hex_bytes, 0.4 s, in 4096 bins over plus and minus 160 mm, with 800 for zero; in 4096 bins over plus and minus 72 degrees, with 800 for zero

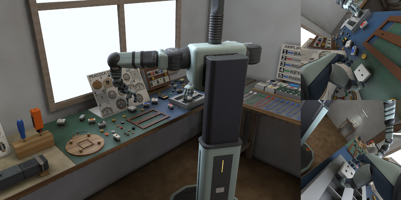R 248 740 1715, -18 97 -16, -70 -24 -67, 40, tips 13 12 104, 20 65 105, 5 65 105, -9 36 47. L -144 729 1633, 0 100 0, -65 0 -76, 58, tips 13 -4 104, 20 -75 105, 6 -74 105, -8 -34 55. Base. Camera 800, -1 40 92, 100 2 0

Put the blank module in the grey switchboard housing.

8047FA82A800800800B0C80080080080080080080080080080080080080080080080080080047C800800800800800800800800800800800800800800800
